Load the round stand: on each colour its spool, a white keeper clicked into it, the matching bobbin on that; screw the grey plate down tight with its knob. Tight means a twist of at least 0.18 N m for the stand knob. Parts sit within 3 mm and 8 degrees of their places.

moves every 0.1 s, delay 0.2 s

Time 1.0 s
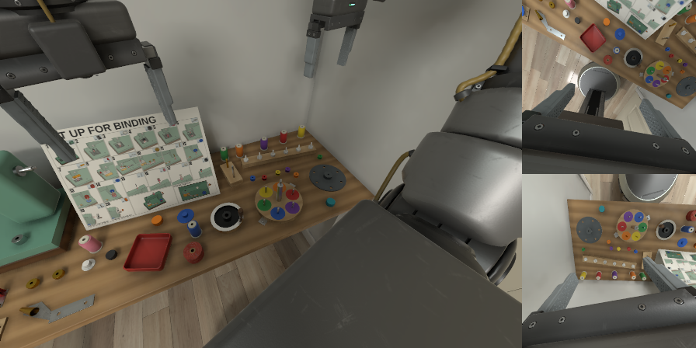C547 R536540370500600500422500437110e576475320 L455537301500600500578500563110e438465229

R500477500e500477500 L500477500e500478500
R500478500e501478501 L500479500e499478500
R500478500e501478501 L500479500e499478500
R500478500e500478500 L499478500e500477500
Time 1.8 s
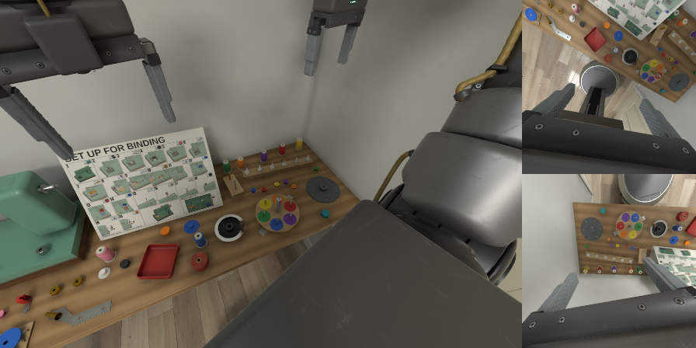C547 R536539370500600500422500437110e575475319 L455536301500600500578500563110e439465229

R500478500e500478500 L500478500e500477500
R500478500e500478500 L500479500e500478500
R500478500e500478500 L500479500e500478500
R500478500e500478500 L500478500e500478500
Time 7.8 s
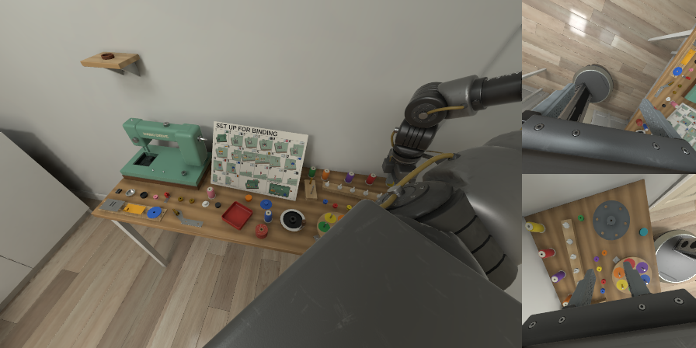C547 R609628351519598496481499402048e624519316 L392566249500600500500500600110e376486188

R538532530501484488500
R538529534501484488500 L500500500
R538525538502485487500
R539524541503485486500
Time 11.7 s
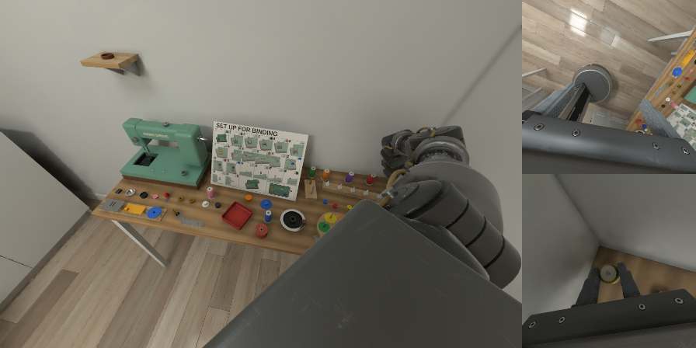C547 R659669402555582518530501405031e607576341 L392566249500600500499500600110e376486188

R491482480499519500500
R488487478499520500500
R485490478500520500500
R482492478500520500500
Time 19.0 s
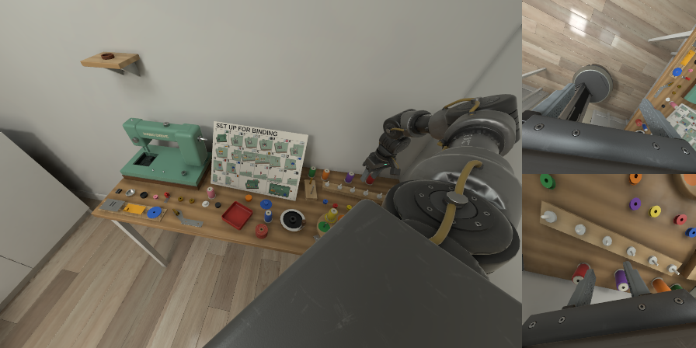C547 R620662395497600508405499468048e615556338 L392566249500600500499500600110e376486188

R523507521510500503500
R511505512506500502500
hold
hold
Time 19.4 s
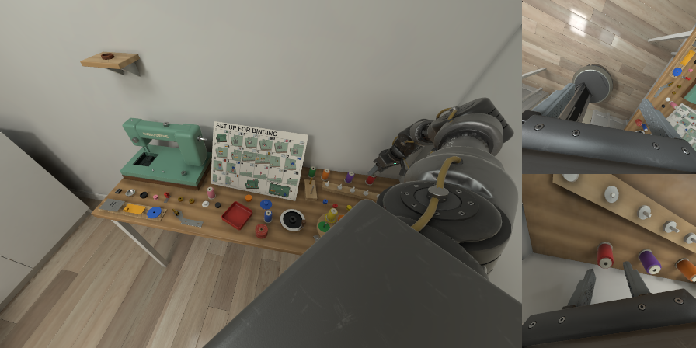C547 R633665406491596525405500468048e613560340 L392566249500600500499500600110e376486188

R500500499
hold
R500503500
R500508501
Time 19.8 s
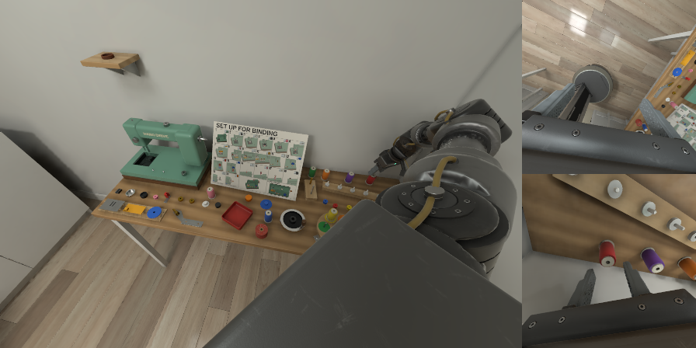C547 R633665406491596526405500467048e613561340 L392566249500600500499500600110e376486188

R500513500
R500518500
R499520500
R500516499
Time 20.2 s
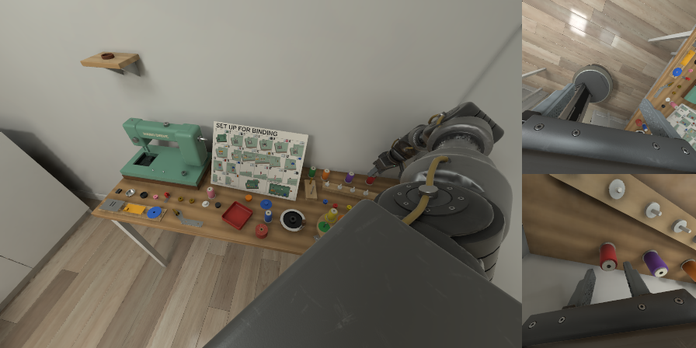C547 R633669406491596526405500467048e612563341 L392566249500600500499500600110e376486188

R500510499
hold
R500501500
hold
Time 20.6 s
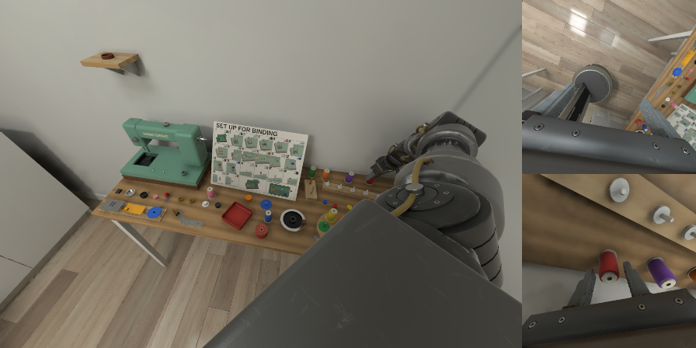C547 R633675406491596526406500467048e608569342 L392566249500600500499500600110e376486188

R500500500500500500473
hold
hold
hold
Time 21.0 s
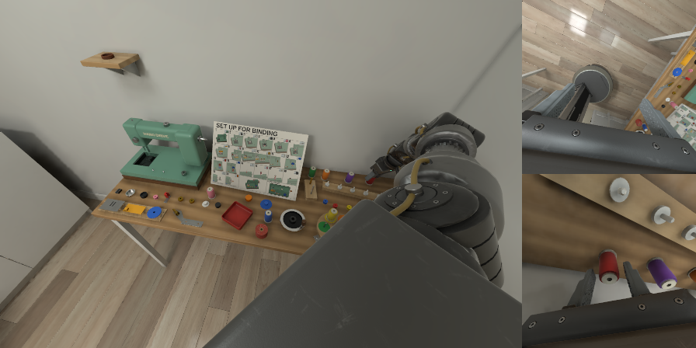C547 R633675406491596526405500467042e608570343 L392566249500600500499500600110e376486188

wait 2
R500498500
R500494500
R499488499500499500500
R498479496500496500500
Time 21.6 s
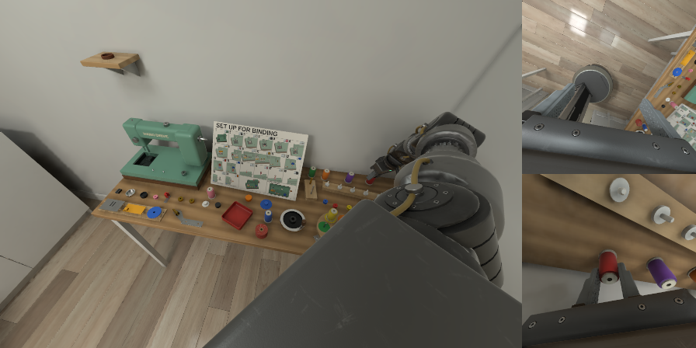C547 R633674406491596526406500467030e608569343 L392566249500600500499500600110e376486188

R494472492500492500500
R490472486499487500500
R486476482499482500500
R486482480500480500500
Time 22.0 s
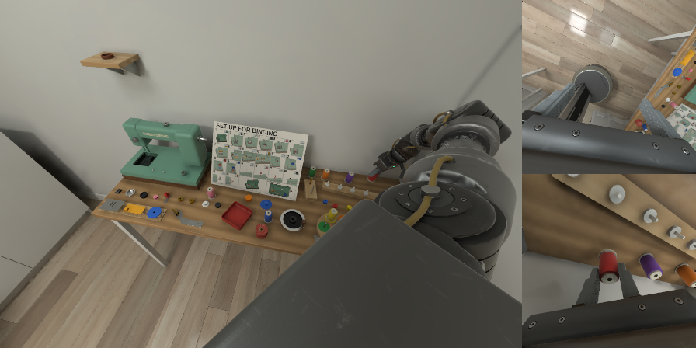C547 R632666404489596526408500460030e613561340 L392566249500600500499500600110e376486188

R486487480500480500500
R486490480500480500500e512488486
R485492480499479500500e507488489
R486493479499480500500
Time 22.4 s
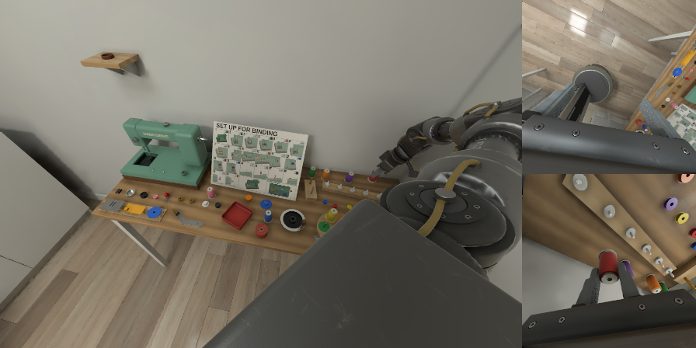C547 R626659397483596522422501437030e621555332 L392566249500600500499500600110e376486188

R486494479500480501500
R486495480500480501500
R487497479500480500500
R486497480500480500500
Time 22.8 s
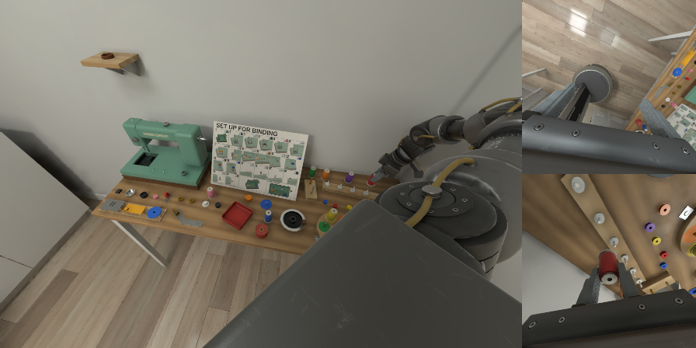C547 R620656388477596516444501417030e624550327 L392566249500600500499500600110e376486188

R486497480500480500500
R486497479499480500500
R486498479499480500500
R487498479500480501500
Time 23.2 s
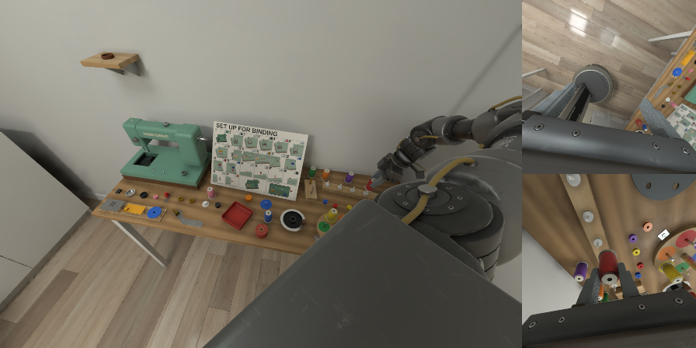C547 R615655380474596509469501405030e626547324 L392566249500600500499500600110e376486188

R487498479500480501500
R487498479500480500500
R487498479500480500500
R487498479500480500500
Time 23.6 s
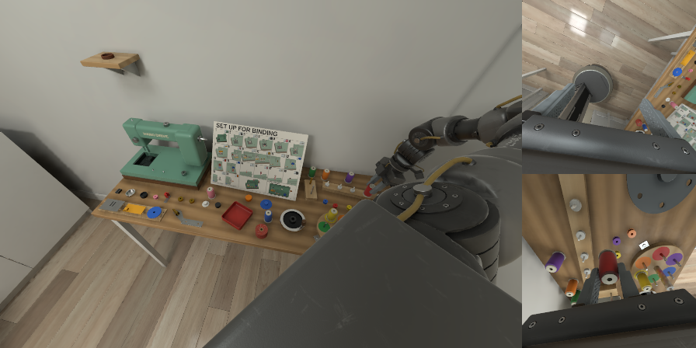C547 R609654371472596501497500400030e627545323 L392566249500600500499500600110e376486188

R487497480500480500500
R487498479499480500500e502499497
R487498479499480500500e502499497
R487499479500481500500
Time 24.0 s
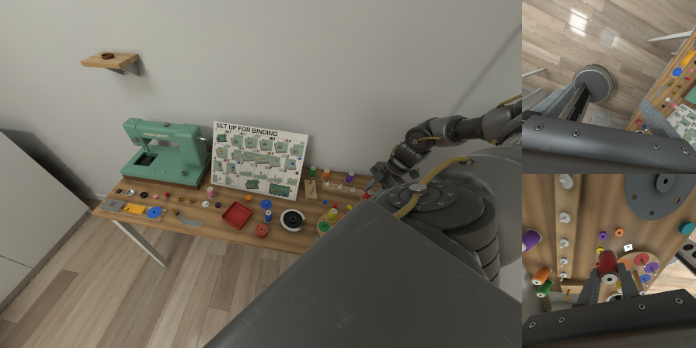C547 R604653363474596494526501403030e627542322 L392566249500600500499500600110e376486188

R488499480500481500500
R488499480500480501500
R488500480500480500500
R488501479499480500500
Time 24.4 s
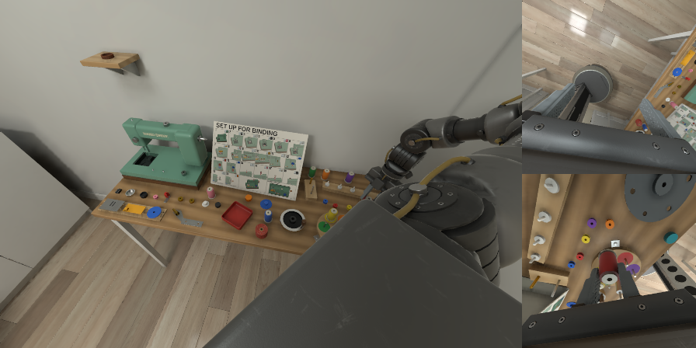C547 R599653355476596486551501414030e628541321 L392566249500600500499500600110e376486188

R488502480499480500500
R488503480500480500500
R488506480500481500500
R488509481500481500500
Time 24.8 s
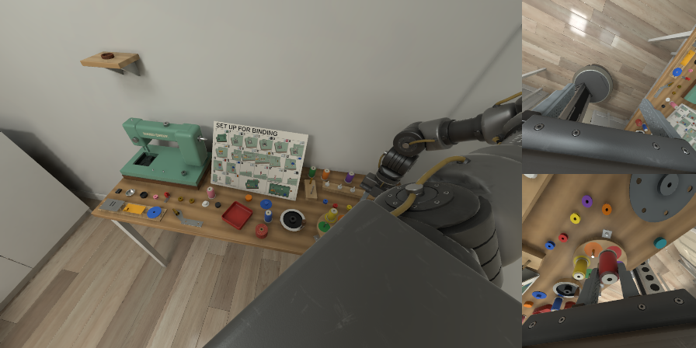C547 R594653346481596480573500432030e627541322 L392566249500600500499500600110e376486188

R490512483500483500500
R493515487500488500500
R496515492500493500500
R499509497
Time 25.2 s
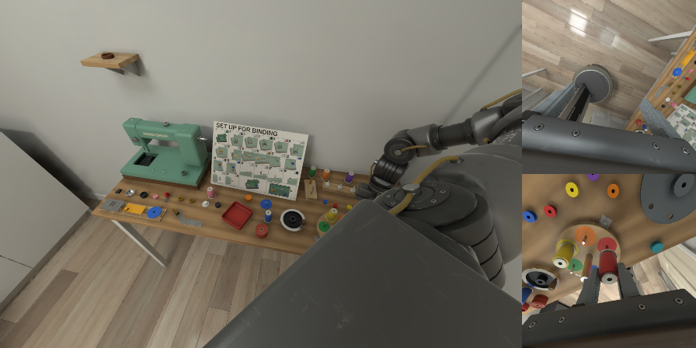C547 R590657339487596476588500453030e625543325 L392566249500600500499500600110e376486188

R500503499500499500500
hold
hold
hold
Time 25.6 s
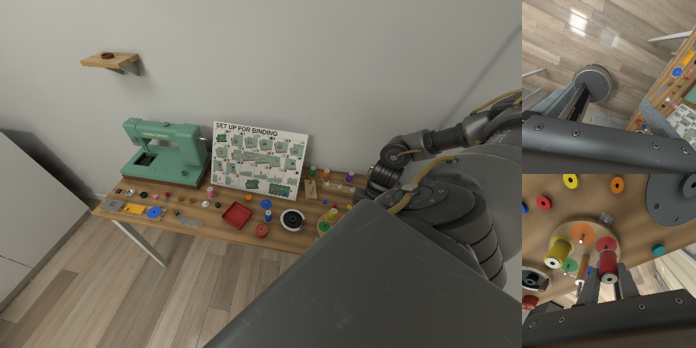C547 R589661337488596475590500457030e624545327 L392566249500600500499500600110e376486188

R500501501
R500504502
R500505501
R500505501
R500505500
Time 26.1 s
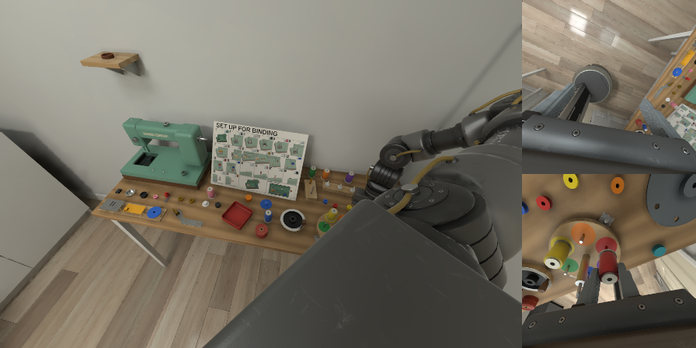C547 R589661338488596475590500456030e624546327 L392566249500600500499500600110e376486188

R500506500
R500506500
R500506500
R500506500
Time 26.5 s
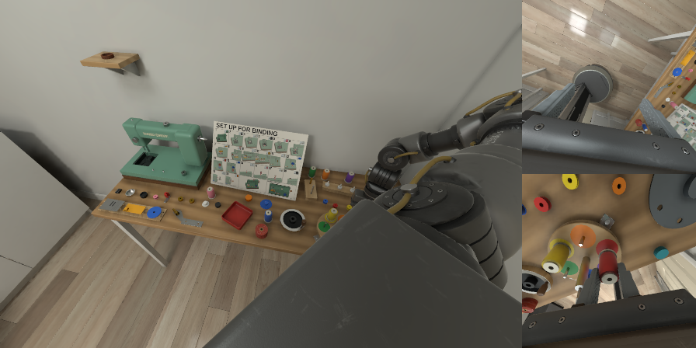C547 R589664338488596475590500456030e623547329 L392566249500600500499500600110e376486188

R500505500
R500505500
R500505500
R500506500
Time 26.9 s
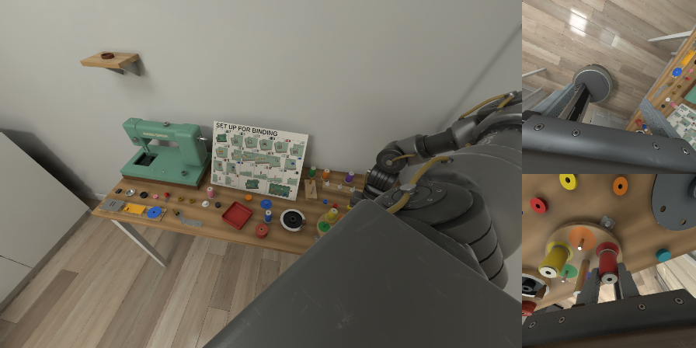C547 R589666338488596475590500456030e622548330 L392566249500600500499500600110e376486188

R500506500
R500506500
R500505500
R500503500
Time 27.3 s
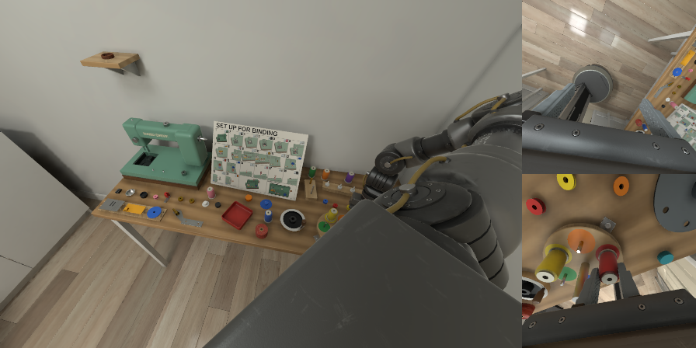C547 R589669338488596475590500456030e622550331 L392566249500600500499500600110e376486188

hold
hold
R500500500500500500510
hold
hold
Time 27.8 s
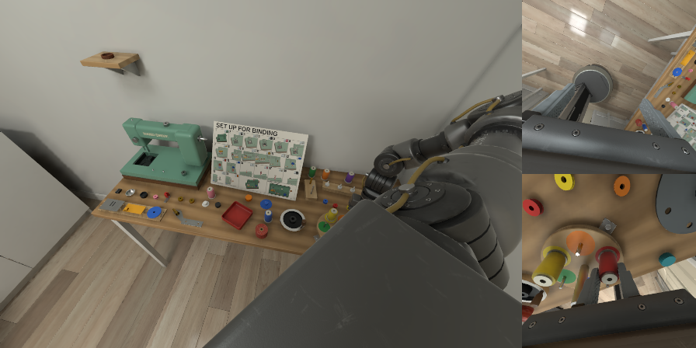C547 R589670338488596475590500456030e621551331 L392566249500600500499500600110e376486188

hold
hold
R500497499
R500492499
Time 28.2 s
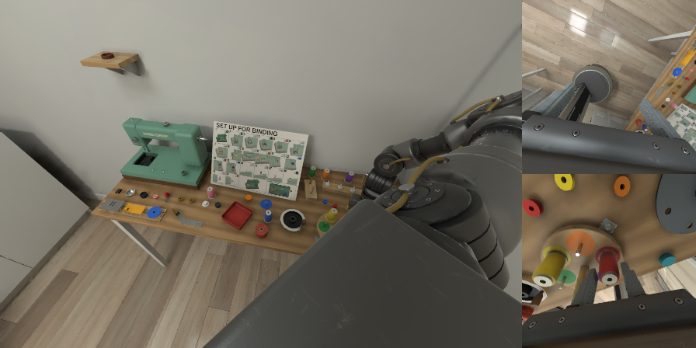C547 R589670338488596475590500456040e621551331 L392566249500600500499500600110e376486188

R500486500
R500482500500500500508
R502481506502501499500
R504481516504503498500
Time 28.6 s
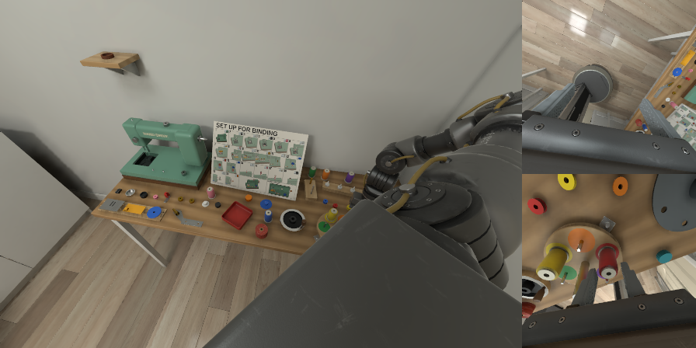C547 R589666338488596475590500456040e622549330 L392566249500600500499500600110e376486188

R507485530507506496500
R510490542510509494500
R512495550512511493500
R513498553513511492500
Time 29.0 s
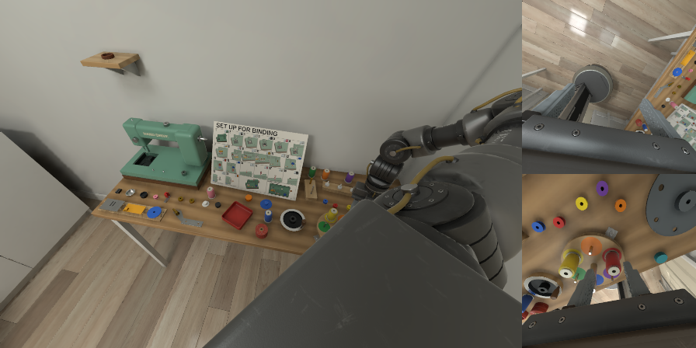C547 R591659347491598483587500451048e624545327 L392566249500600500499500600110e376486188

R514501553513511491500
R515502553513511490500
R515504553513511489500
R515504552512511489500
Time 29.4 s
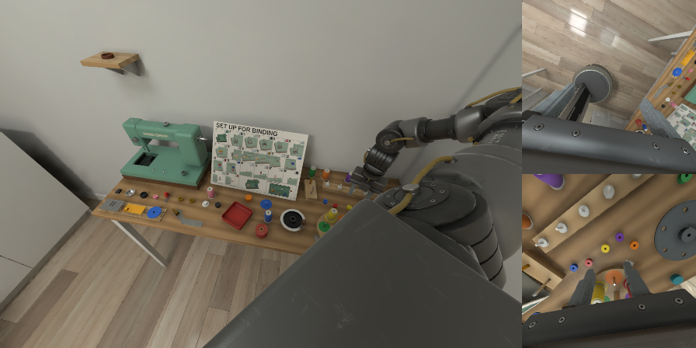C547 R597659368501600501579500438048e622547329 L392566249500600500499500600110e376486188

R515505551511511489500
R515506552511511488500
R514507550511510488500
R513507547510510488500e474522523
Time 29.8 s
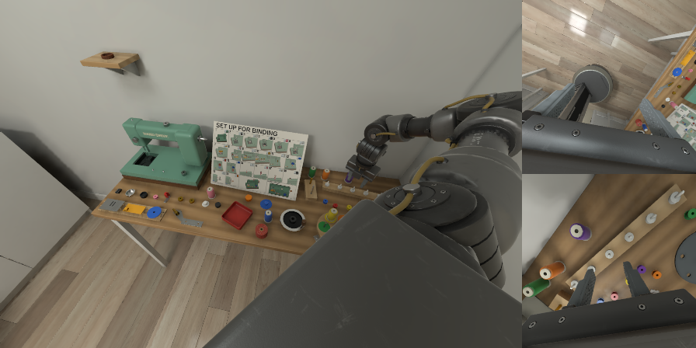C547 R603660389517597516568500426048e617553336 L392566249500600500499500600110e376486188

R511507539508508490500
R508507529506506493500
R505506515503503495500
hold
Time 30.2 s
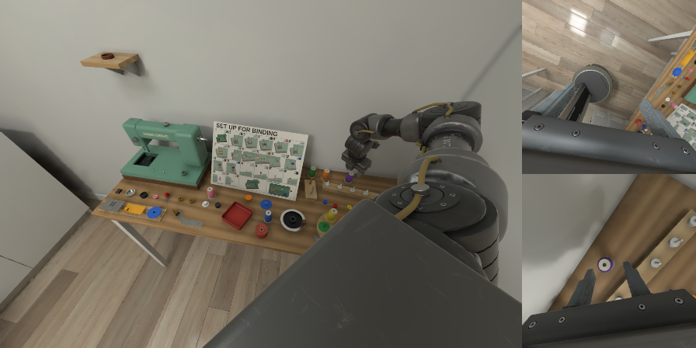C547 R608664406533591524558500418048e607563345 L392566249500600500499500600110e376486188

hold
hold
R500500500
R500502500
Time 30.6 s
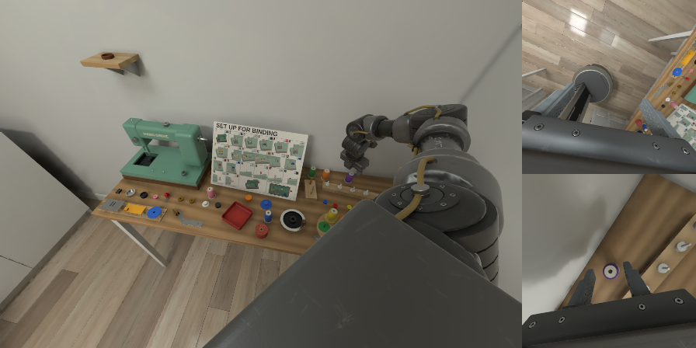C547 R609665409536590525556500417048e604565347 L392566249500600500499500600110e376486188

R500507500
R500513500
R501518500
R501519500
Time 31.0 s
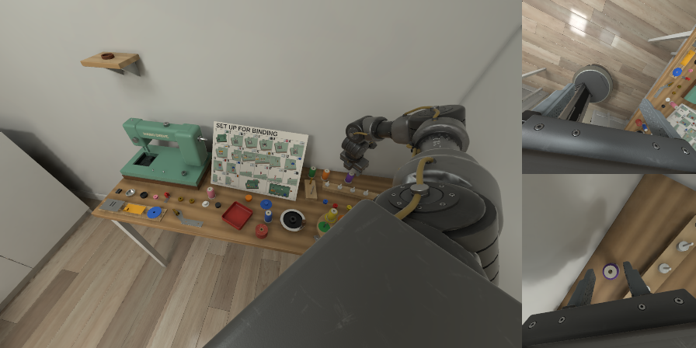C547 R609666409536590525556500417048e604566347 L392566249500600500499500600110e376486188

R500516500
R499511500
R500505499
hold
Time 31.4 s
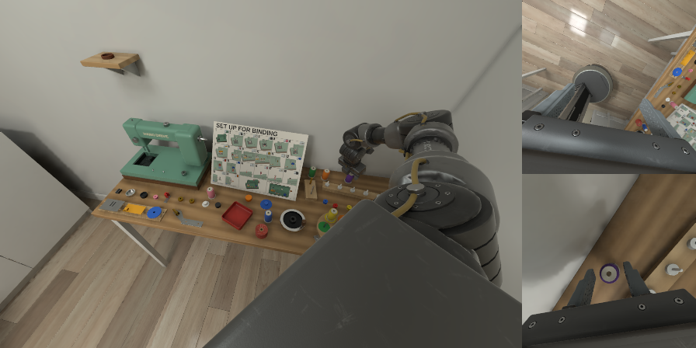C547 R609673409536590525556500417048e601570348 L392566249500600500499500600110e376486188

hold
R500499500500500500472
hold
hold
R500500500
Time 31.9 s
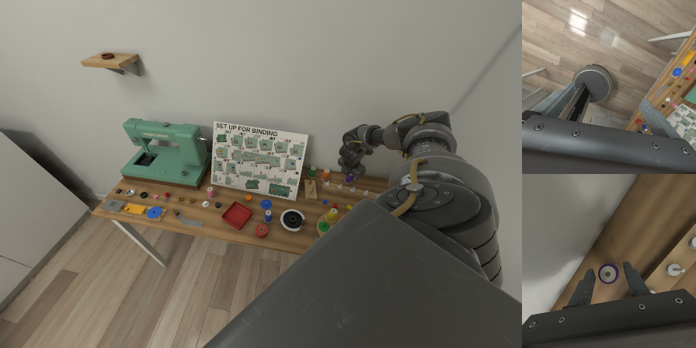C547 R609674409536590525556500417048e600571349 L392566249500600500499500600110e376486188

hold
hold
R500499500
R500495500
R501489499500501500500
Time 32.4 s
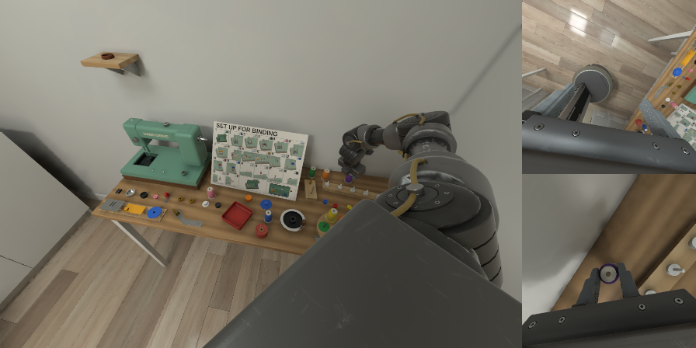C547 R609674409536590525556500417030e600571349 L392566249500600500499500600110e376486188

R503479496500502500500
R508469491500505500500
R517464481500510500500
R525465472500515500500
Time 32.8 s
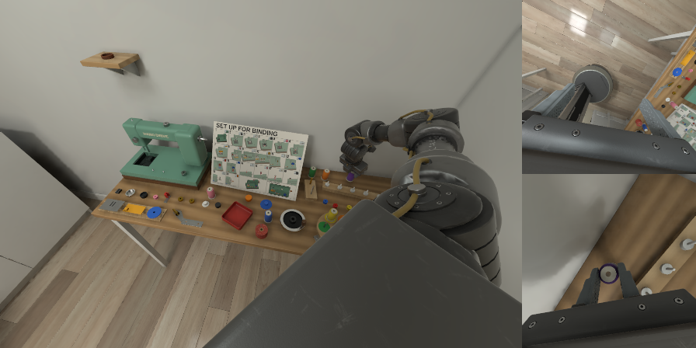C547 R610668408537590524555500416030e603568347 L392566249500600500499500600110e376486188

R527471467500518500500
R527477465500519500500
R525483465499520500500
R523486466499520500500
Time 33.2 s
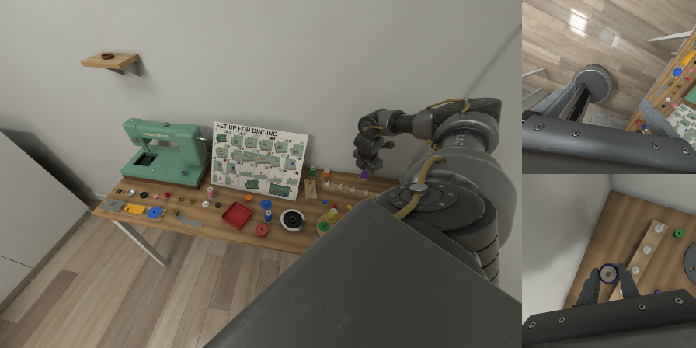C547 R619655397541590517536501407030e611559342 L392566249500600500499500600110e376486188

R520489466500520500500
R517490467500520500500
R514492468499520500500
R512493469499520500500
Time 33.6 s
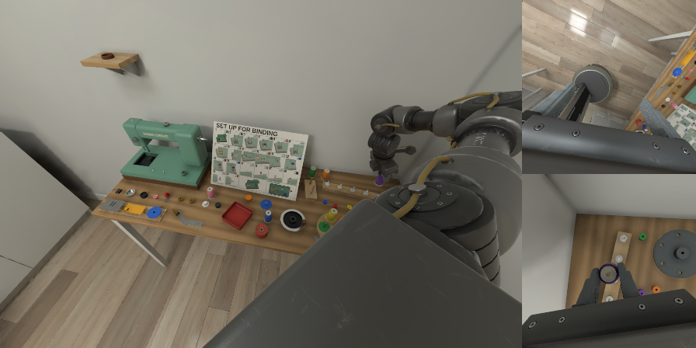C547 R628650383544590505509501400030e617553336 L392566249500600500499500600110e376486188

R509495470500519500500
R506495471500519500500
R503496471500520500500
R502496472499520500500
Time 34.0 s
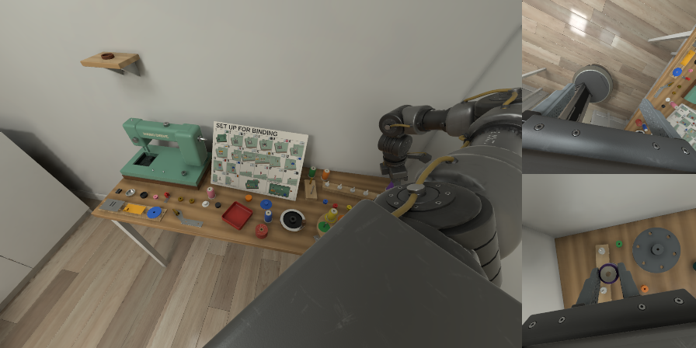C547 R633647371543590492481501402030e620549332 L392566249500600500499500600110e376486188

R499496473499520500500
R496496474500520500500
R494496475500520500500
R491497476500519500500
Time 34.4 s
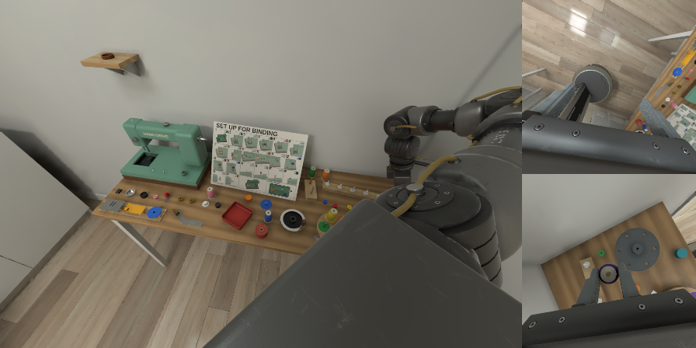C547 R633646359539590480454500411030e622547330 L392566249500600500499500600110e376486188

R488497477500519501500e502493496
R486496478500519501500e501491497
R484496479499520500500e500490499
R481497480499520500500e500491499
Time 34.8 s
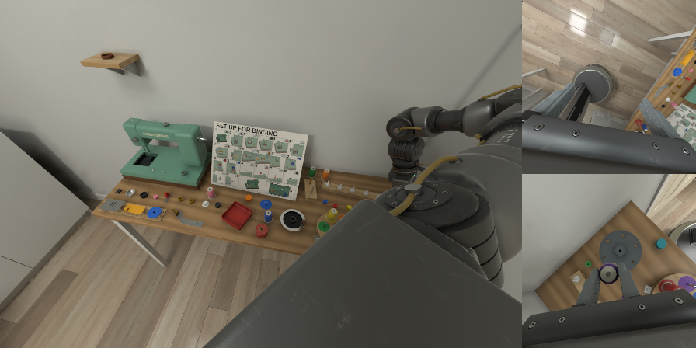C547 R629644350532590471432501427030e624544328 L392566249500600500499500600110e376486188

R478497480500520500500e498491501
R475498481500520500500e499492500
R473499483500520501500e497491502
R470500483500520501500e498492501
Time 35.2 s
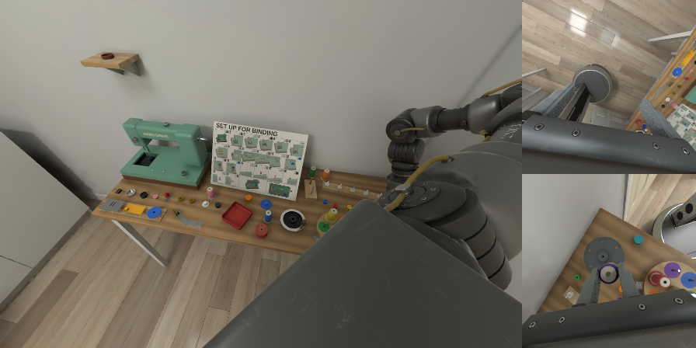C547 R621643341523590463414501448030e623541327 L392566249500600500499500600110e376486188

R468501484500519501500
R466502485500519500500
R463505486500520500500
R460508487500520500500
